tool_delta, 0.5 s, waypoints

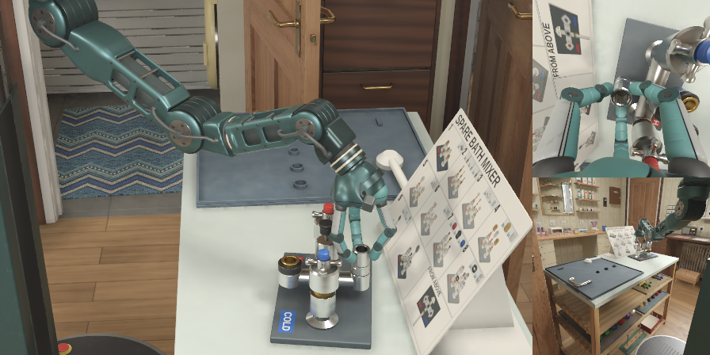R 159 846 1265, 7 98 -19, -91 15 40, 27, tips 0 -22 152, 19 11 152, -19 11 152. Base. Camera 956, 0 48 88, 100 1 0

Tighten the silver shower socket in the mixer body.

R500500501500500450507t500497500i502501500m497501500 B500500500
